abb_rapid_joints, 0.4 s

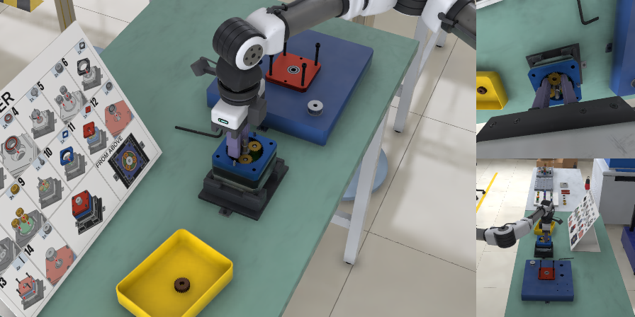R joints 19 99 -88 93 99 -92 -116, 722 251 96, 0 0 -100, 16 -99 0, 22. Torso joints 614. Camera 203 979 1024, 39 -55 -73, -81 -59 1
MoveAbsJ [19.5,99.1,-87.7,92.7,99.3,-91.6,-115.8], vmax, fine, tool0;
g_MoveTo 21.8;
Set_torso [613.9];

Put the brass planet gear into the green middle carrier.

MoveAbsJ [19.5,98.8,-87.9,92.8,99.0,-91.4,-115.8], vmax, fine, tool0;
g_MoveTo 0.0;
